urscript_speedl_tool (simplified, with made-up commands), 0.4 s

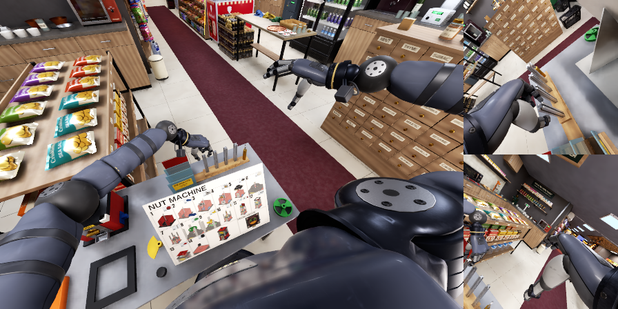R 149 261 456, -45 82 35, -64 -57 52, 96, tips 15 -15 122, 21 108 123, 4 108 124, -13 109 121, -28 107 101. L -131 576 436, 0 100 0, -90 0 -44, 19, tips 15 -23 124, 16 -70 125, 6 -44 75, -10 -40 66, -21 -39 60. Base. Head -27 52. Camera 737, 0 79 61, 100 0 0

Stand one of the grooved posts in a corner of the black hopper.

right: speedl(in_tool([0.000, 0.000, 0.000, 0.00, 0.00, 0.00]), a=5)
right: rq_move(0)
right: set_thumb([0.000, 0.000, 0.000])
right: set_index([0.000, 0.000, 0.000])
right: set_middle([0.000, 0.000, 0.000])
right: set_ring([0.000, 0.000, 0.000])
right: set_little([0.000, 0.000, 0.000])
left: speedl(in_tool([0.000, 0.000, 0.000, 0.00, 0.00, 0.00]), a=5)
left: rq_move(226)
left: set_thumb([0.000, -0.014, 0.000])
left: set_index([-0.001, 0.012, 0.000])
left: set_middle([0.000, 0.000, 0.000])
left: set_ring([0.000, 0.000, 0.000])
left: set_little([0.000, 0.000, 0.000])
set_base([0.000, 0.000, 0.000])
set_head([0.00, 0.00])
